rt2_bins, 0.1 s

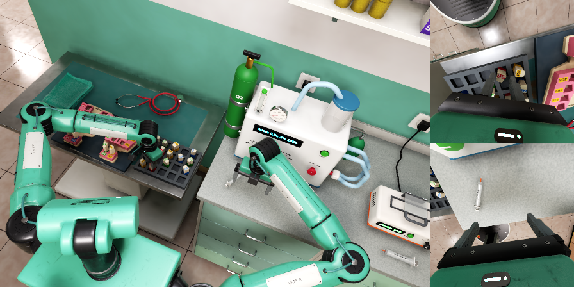R 512 -265 257, 0 0 -100, 0 -100 0, 110. L 544 157 69, -1 0 -100, 43 90 0, 33. Camera -79 -243 1248, 57 13 -81, 36 -93 11

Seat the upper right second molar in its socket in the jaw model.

0 128 128 128 128 128 128 0 128 128 127 128 128 128 180
